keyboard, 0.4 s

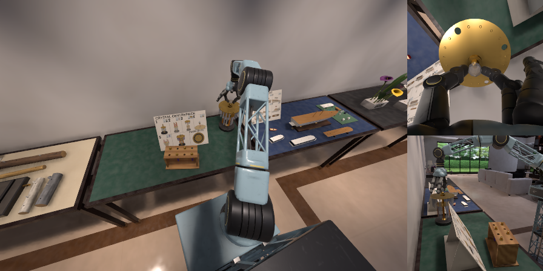R 232 661 994, -1 100 -1, -94 0 33, 23, tips 0 -25 175, 30 107 169, 0 21 177, -30 107 170. Base. Head -22 48. Camera 964, 0 74 67, 100 0 0

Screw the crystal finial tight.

> d2 f1 e39 x15 index 0 -8 4 ring 0 -6 3
